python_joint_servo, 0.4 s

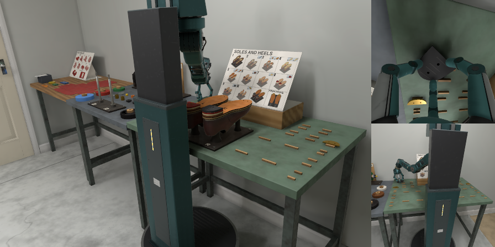R joints -38 47 56 16 -75 149, 515 364 30, -5 -14 -99, -35 -92 15, 57, tips 0 -34 151, 34 20 152, -33 19 152. Torso joints 640. Base. Camera -807 -938 553, 62 70 -35, 73 -68 -6
arm.servo_j([-0.664, 0.816, 0.973, 0.283, -1.317, 2.594])
arm.gripper.move(0.057)
arm.move_thumb(0.000, -0.034, 0.151)
arm.move_index(0.034, 0.020, 0.152)
arm.move_middle(-0.033, 0.019, 0.152)
torso.move(0.640)
base.move(0.000, 0.000, 0.000)

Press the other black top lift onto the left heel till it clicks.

arm.servo_j([-0.664, 0.836, 1.058, 0.277, -1.417, 2.624])
arm.gripper.move(0.043)
arm.move_thumb(0.000, -0.028, 0.150)
arm.move_index(0.022, 0.013, 0.149)
arm.move_middle(-0.021, 0.012, 0.149)
